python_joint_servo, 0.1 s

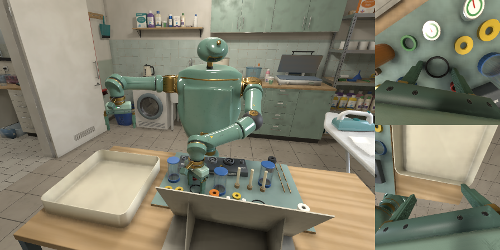R joints 103 73 -86 109 137 -123 55, 424 -385 1092, 1 0 -100, 41 -91 1, 110. L joints 80 3 -91 59 106 -96 46, 540 11 886, 0 0 -100, -64 -77 0, 70. Torso joints 355. Base. Camera 1211 116 1479, -90 -19 -40, -21 98 0
right.servo_j([1.792, 1.271, -1.495, 1.907, 2.396, -2.143, 0.960])
right.gripper.move(0.110)
left.servo_j([1.403, 0.059, -1.586, 1.026, 1.858, -1.683, 0.805])
left.gripper.move(0.070)
torso.move(0.355)
base.move(0.000, 0.000, 0.000)

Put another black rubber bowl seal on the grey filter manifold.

left.servo_j([1.399, 0.058, -1.586, 1.021, 1.851, -1.677, 0.800])
